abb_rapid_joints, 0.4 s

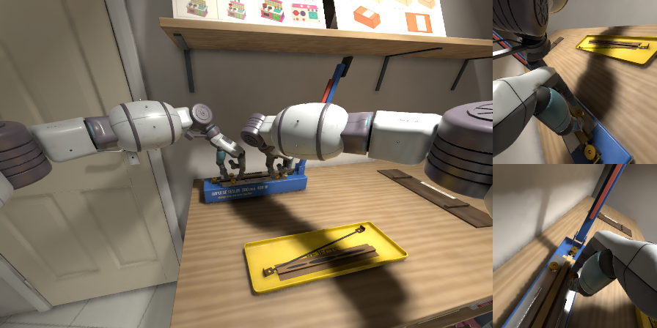R joints 138 11 -103 78 67 -98 129, 896 41 95, 17 6 -98, 49 -87 3, 6, tips 20 39 153, 24 76 155, 8 54 92. L joints -44 130 83 84 127 -67 -55, 810 213 112, 1 -3 -100, -11 99 -3, 16, tips 21 -32 153, 23 -84 154, 8 -54 93. Torso joints 280. Base. Head 14 26. Camera 266 22 441, 87 22 -44, 24 -97 0
T_ROB_R: MoveAbsJ [138.0,10.6,-102.8,77.9,67.2,-98.2,128.5], vmax, fine, tool0;
T_ROB_R: g_MoveTo 5.9;
T_ROB_R: Set_thumb [19.7,38.8,153.3];
T_ROB_R: Set_index [23.6,76.2,155.0];
T_ROB_R: Set_middle [8.5,54.0,91.8];
T_ROB_L: MoveAbsJ [-44.5,130.2,83.4,84.2,126.6,-66.9,-55.5], vmax, fine, tool0;
T_ROB_L: g_MoveTo 16.0;
T_ROB_L: Set_thumb [21.4,-32.4,153.1];
T_ROB_L: Set_index [22.9,-83.8,154.5];
T_ROB_L: Set_middle [8.5,-53.8,92.6];
Set_torso [280.2];
Set_base [0.0,0.0,0.0];
Set_head [13.9,25.9];

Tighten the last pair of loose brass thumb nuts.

T_ROB_R: MoveAbsJ [136.5,6.2,-102.8,70.7,70.3,-105.1,137.3], vmax, fine, tool0;
T_ROB_R: g_MoveTo 0.0;
T_ROB_R: Set_thumb [23.8,57.5,147.4];
T_ROB_R: Set_index [26.5,59.6,149.1];
T_ROB_R: Set_middle [8.5,54.1,84.8];
T_ROB_L: MoveAbsJ [-45.4,130.4,85.0,83.8,125.9,-67.8,-55.0], vmax, fine, tool0;
T_ROB_L: g_MoveTo 16.6;
T_ROB_L: Set_thumb [21.4,-31.9,153.4];
T_ROB_L: Set_index [23.0,-83.0,154.5];
T_ROB_L: Set_middle [8.0,-54.4,92.6];
Set_torso [284.1];
Set_base [-0.2,0.1,0.0];
